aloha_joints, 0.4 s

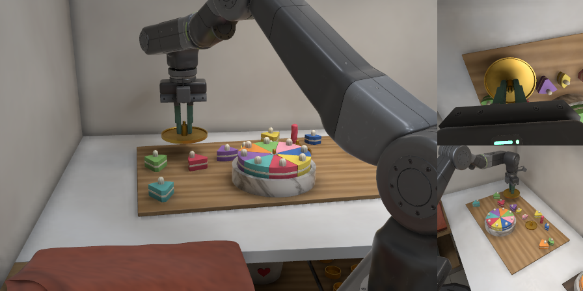R joints 19 69 33 0 78 30, 726 -302 79, 0 0 -100, -75 -66 0, 15. Torso joints 445. Base. Camera -46 599 462, 56 -76 -34, -80 -59 0
[0.336, 1.203, 0.573, -0.001, 1.361, 0.519, 0.14, 0.445, 0.000, 0.000, 0.000]

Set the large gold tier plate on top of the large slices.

[0.386, 0.947, 1.002, -0.001, 1.191, 0.469, 0.00, 0.445, 0.000, 0.000, 0.000]
